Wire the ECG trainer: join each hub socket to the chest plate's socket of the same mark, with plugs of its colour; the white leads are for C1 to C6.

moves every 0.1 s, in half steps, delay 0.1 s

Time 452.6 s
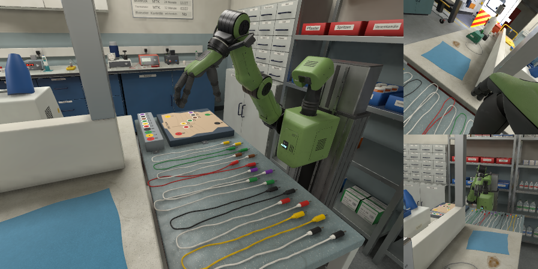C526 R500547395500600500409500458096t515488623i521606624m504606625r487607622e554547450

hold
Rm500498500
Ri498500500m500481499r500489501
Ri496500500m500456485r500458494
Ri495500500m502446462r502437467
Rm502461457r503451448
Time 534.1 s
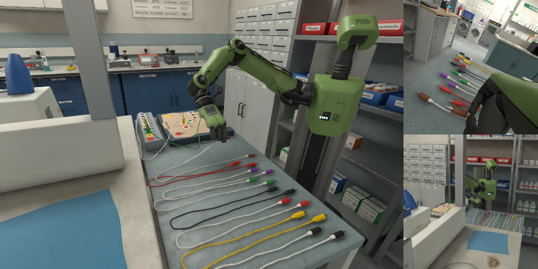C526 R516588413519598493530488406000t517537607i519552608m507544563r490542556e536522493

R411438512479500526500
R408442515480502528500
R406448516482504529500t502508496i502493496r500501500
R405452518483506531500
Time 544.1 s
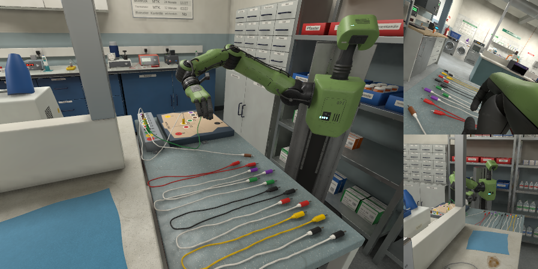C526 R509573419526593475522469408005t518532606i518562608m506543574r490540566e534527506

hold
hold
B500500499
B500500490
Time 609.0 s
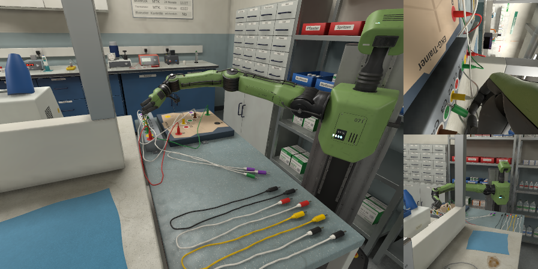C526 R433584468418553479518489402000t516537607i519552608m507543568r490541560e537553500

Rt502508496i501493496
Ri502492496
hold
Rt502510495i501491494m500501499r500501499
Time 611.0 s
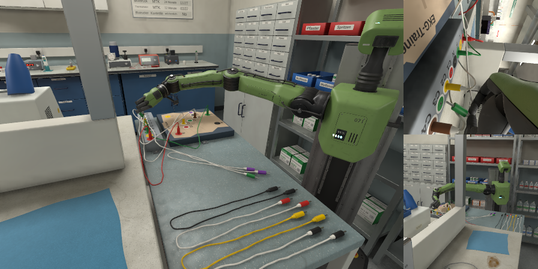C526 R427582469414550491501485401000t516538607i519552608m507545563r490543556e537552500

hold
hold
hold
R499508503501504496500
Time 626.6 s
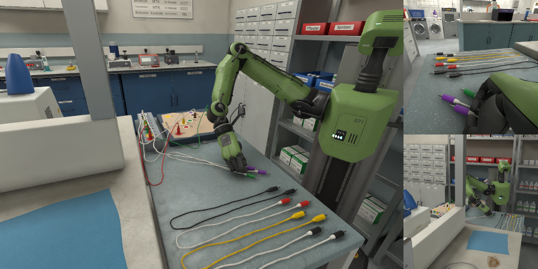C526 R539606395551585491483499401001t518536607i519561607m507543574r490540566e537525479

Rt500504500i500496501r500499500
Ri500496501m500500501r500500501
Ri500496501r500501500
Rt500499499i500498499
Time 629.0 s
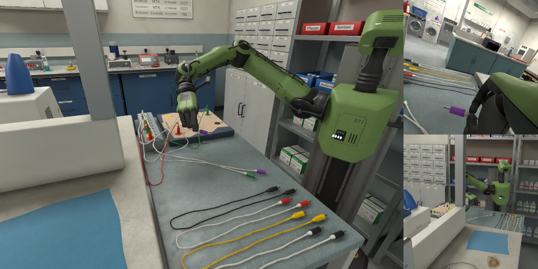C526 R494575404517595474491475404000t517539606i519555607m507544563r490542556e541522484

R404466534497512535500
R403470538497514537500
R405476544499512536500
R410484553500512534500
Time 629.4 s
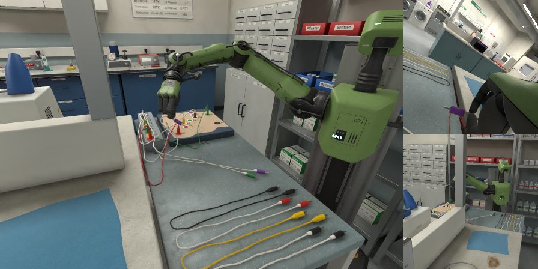C526 R475568410494595471490470405000t517539606i519555607m507544563r490542556e540523483

R415490563500510534500
R424496575500508532500
R431498584501506529500
R437498590503506528500
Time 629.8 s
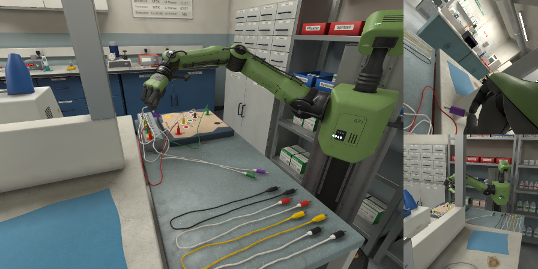C526 R454565425466590472491467406000t517539606i519555607m507544563r490542556e538527485

R442498593505508528500
R445498596505508528500
R448498597509510529500
R449498596511512528500
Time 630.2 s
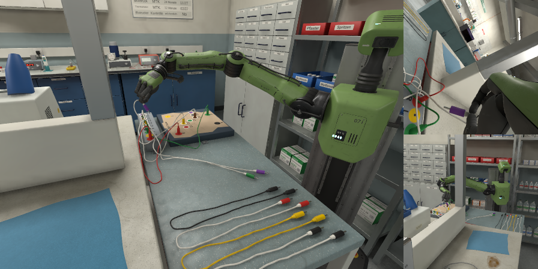C526 R442564442449583475493468406000t517539606i519555607m507544563r490542556e536534489

R453500595513514527500
R456504596515516527500
R456508596519518527500
R458510596521520527500
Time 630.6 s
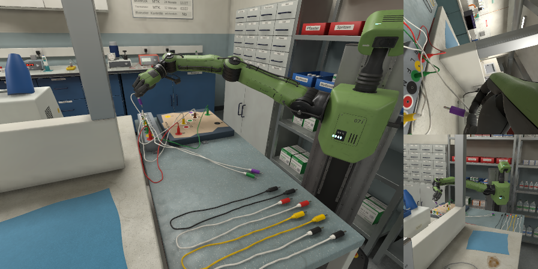C526 R431564466430571489490475404000t517539606i519555607m507544563r490542556e535539491

R460516591521522525500
R463526588523522524500
R472538568519518519500
R483548544514512512500
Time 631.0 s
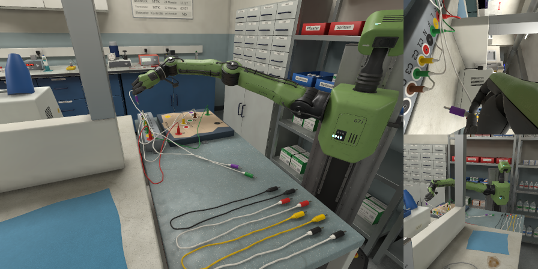C526 R422567486418557510479487403000t517539606i519555607m507544563r490542556e535545493

R492540520508506506500
hold
R500504500
hold
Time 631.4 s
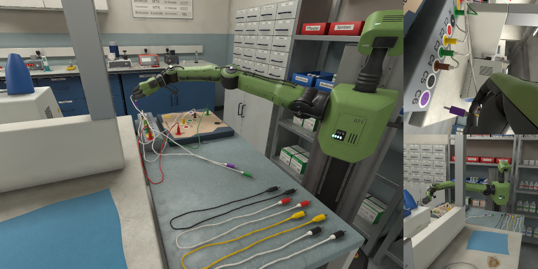C526 R419575493416551518475492404000t517539606i519555607m507544563r490542556e535549496

hold
R510508497503492495500
R523520494509482489500
R523524494509482489500
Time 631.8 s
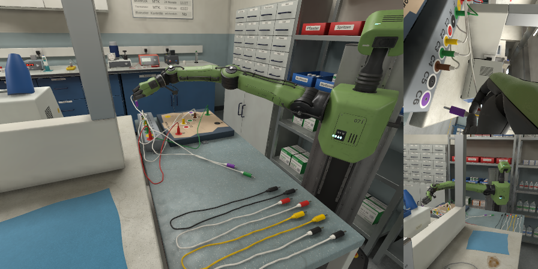C526 R420575492416552517476493403000t517539606i519555607m507544563r490542556e535549495

R513520496
R504516499
R502512499
R502508499
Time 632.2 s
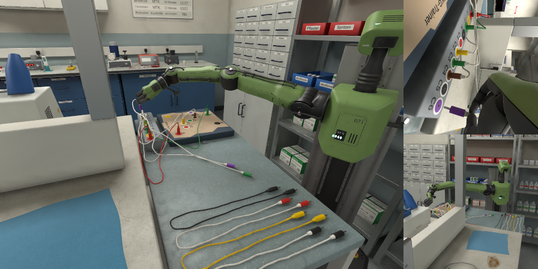C526 R423580492418555512484498401000t517539606i519555607m507544563r490542556e535550495

hold
R500504500
R500506500
R502508499
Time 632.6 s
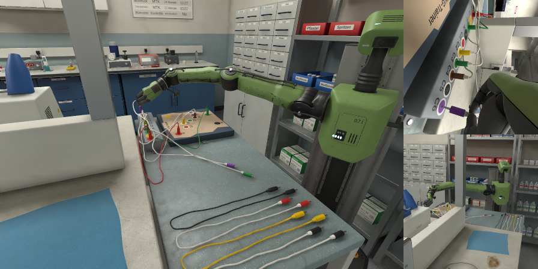C526 R423581492418555512484498401000t517539606i519555607m507544563r490542556e535551496

R501506497
R501504497
R502504499
R504508501500496500500
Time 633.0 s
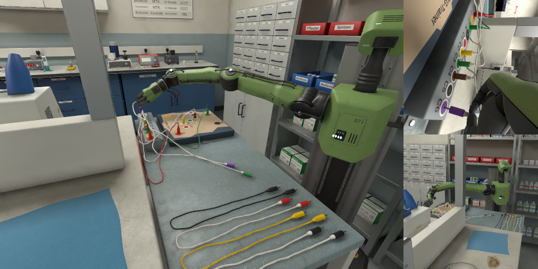C526 R423582491418555512484498401000t517539605i519555607m507544563r490542556e535551496

R508510499500492500500
R510510499500492500500
Rt502511494i502490495m500501499r500501500
R502498499501498502500
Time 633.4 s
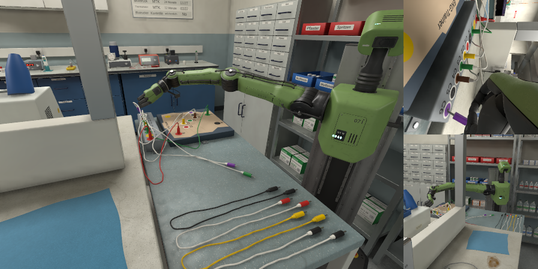C526 R424584491417555509488498401000t517541604i519552605m507544563r490542556e535552497

hold
Rt502512493i502489494
hold
R503492495499498498500t502511493i502490494m500500501
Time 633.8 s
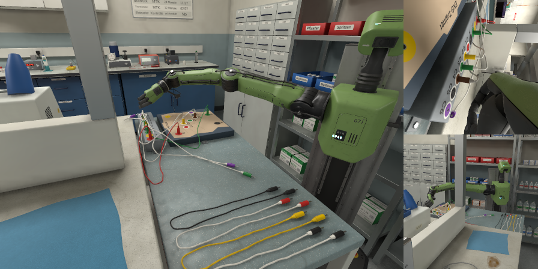C526 R425584491417555508489498401000t517541605i519552606m507545562r490543556e535552497

R509476482498492494500t501503497i500498497m500499504r500498503
R518464465496486493500t501492501i499510500m500498508r500499506
R529462442493476492500t500486502i498515501m500499506r500498509
R537466425491470490500i498513502r500498507
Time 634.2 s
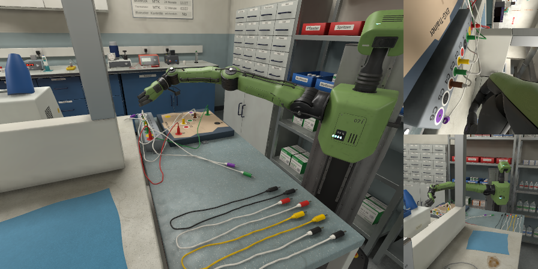C526 R426580487418557503494497400000t517540605i519554606m507544566r490542559e535550496

R542472415490468489500m500500505
R547478411490468489500t500498499
R548480409491468492500t500500499
R547482407492470494500
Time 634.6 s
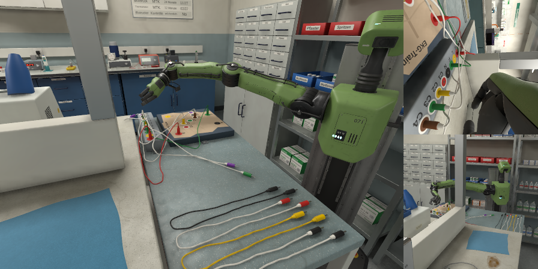C526 R435574469425563481516489402012t517528607i517566608m507543573r490540566e536545495

R547486407494472494500i500499500
R547488407496474495500
R547488407499476496500
R546490409499480498500
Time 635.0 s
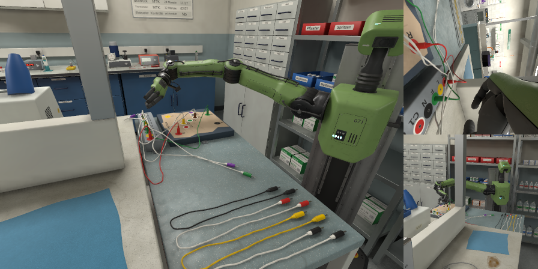C526 R445571449433565464535485408011t517528606i517566608m507543574r490540566e537541495

R544490416502484499500
R535492434502488499500
R520496464
hold
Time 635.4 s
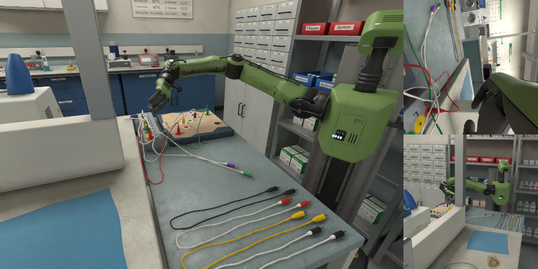C526 R453569431438566457545485412011t517528606i517566608m507543574r490540566e538536493

hold
hold
hold
B500500501
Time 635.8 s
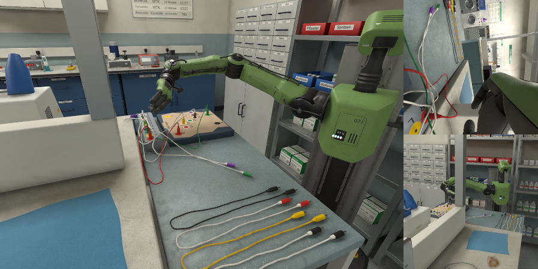C526 R454569430439566457546485412011t517528606i517566608m507543574r490540566e538536493

B500500507
B500500515
B500500526
R501500496 B500500535
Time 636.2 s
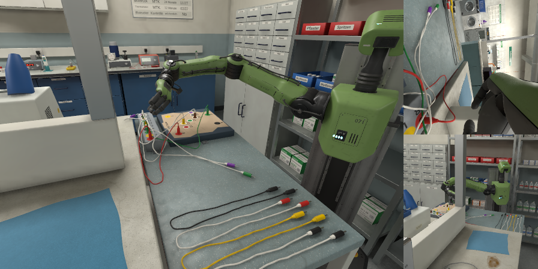C526 R454569425440566455548485414011t517528606i517566608m507543574r490540566e537536491

B500500543
R501500497 B500500550
R501500497 B500500558
B500500565
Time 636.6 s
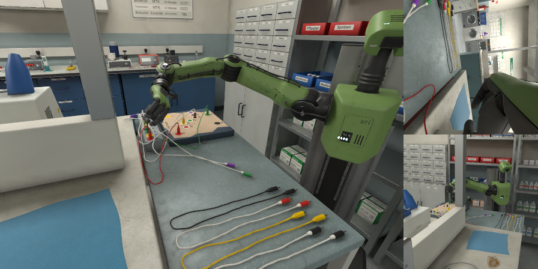C526 R458569399446566447559485421011t517528606i517566608m507543574r490540566e531536478

B500500570
R501498497 B500500575
B500500579
B500500582
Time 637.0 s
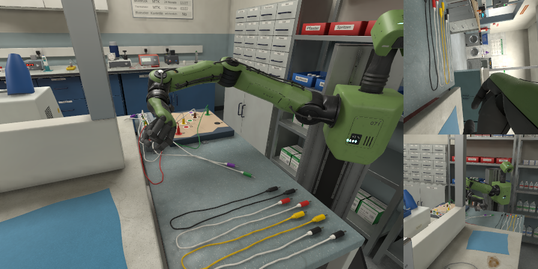C526 R470569359458566437574485435011t517528606i517566608m507543574r490540566e526536453

R502500499 B500500584
B500500585
B500500585
B500500583
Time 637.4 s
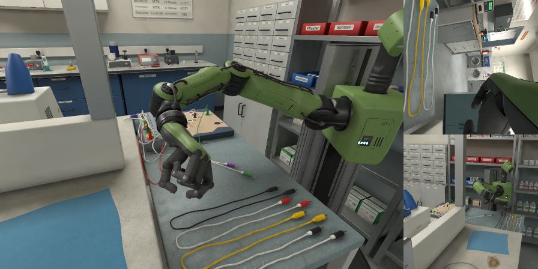C526 R495569318475566429588485455011t517528606i517566608m507543574r490540566e525536422

B500500581
B500500578
B500500574
B500500568
